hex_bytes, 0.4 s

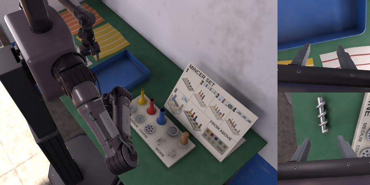R -143 1158 656, 0 100 1, 70 -1 72, 60. L -286 1155 1093, 0 100 0, -94 0 -35, 59. Base. Camera 1267, -1 80 60, 100 1 0

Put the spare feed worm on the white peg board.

99C8059AE8107F57C97417FC805800800800800765800800800
